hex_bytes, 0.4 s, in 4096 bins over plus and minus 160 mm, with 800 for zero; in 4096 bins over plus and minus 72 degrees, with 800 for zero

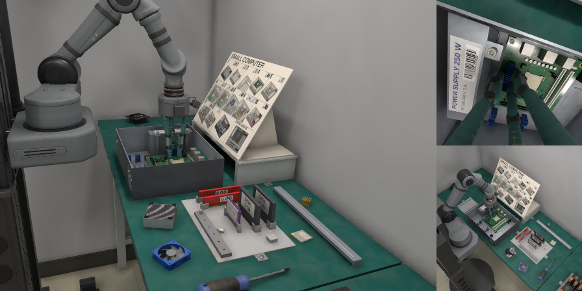R -128 461 1141, 1 100 0, 99 -1 -14, 22. Base. Camera 491, 2 35 94, 100 -5 0

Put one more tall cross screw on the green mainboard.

800800800800800800FFD800800800
